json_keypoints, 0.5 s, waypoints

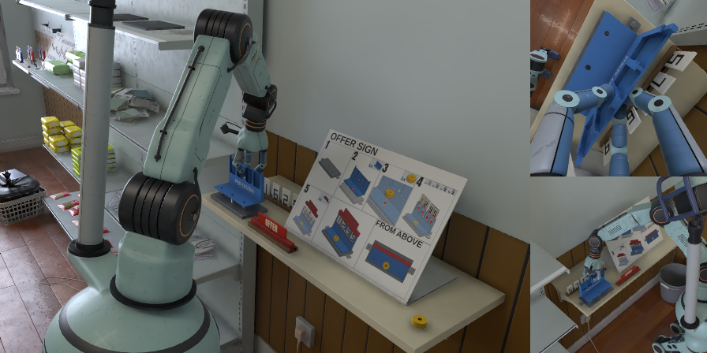R 423 349 963, 1 22 -98, 100 5 2, 4, tips 0 -15 146, 4 6 145, -7 5 143. Base. Camera -404 -780 1527, 57 72 -38, 79 -61 3
{"arm": {"points": [422.5, 322.8, 1080.4, 411.0, 348.4, 963.1, 435.3, 349.5, 963.5], "thumb": [0.0, -15.0, 146.0], "index": [3.5, 5.6, 145.1], "middle": [-6.9, 5.5, 142.9]}, "base": [0.0, 0.0, 0.000]}

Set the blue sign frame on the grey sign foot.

{"arm": {"points": [421.8, 321.2, 1076.1, 402.8, 347.0, 958.7, 442.8, 349.2, 959.6], "thumb": [0.0, 11.4, 129.5], "index": [-17.5, -17.4, 123.1], "middle": [15.9, -9.4, 124.0]}, "base": [-0.1, 0.1, 0.000]}
